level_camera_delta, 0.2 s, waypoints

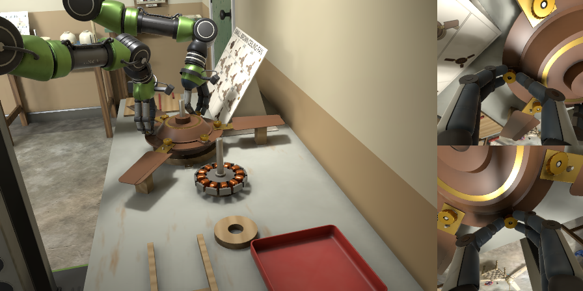R -217 441 1007, -1 100 -7, -16 -7 -98, 13, tips 0 -17 144, 12 13 146, -12 14 146. L -83 440 1113, 3 100 5, -56 6 -83, 14, tips 0 17 144, 12 -12 146, -12 -14 146. Base. Camera 526, -2 45 89, 100 4 0

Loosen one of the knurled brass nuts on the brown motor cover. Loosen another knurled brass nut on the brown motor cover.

R498500500501375501487t500520491i500484493m500483493 L501500499500373500486t500482491i500514494m500519493 B500500500
